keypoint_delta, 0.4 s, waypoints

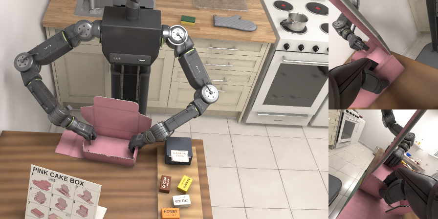R -218 1287 1024, 19 98 9, 97 -17 -18, 0, tips 13 38 100, 16 47 104, 5 48 104, -9 36 47, -18 35 43. L 6 1302 987, 0 100 0, 97 0 -23, 3, tips 16 -34 103, 22 -51 105, 3 -49 104, -10 -48 101, -23 -49 91. Base. Camera 2148, 7 72 69, 99 -10 0

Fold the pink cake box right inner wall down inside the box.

R501509498493500501502499499t500498500i499503500m499502501r500499500l500499500 L500501499495500500504500498t501469480i495518492m500508496r500502499l500500500 B500500500
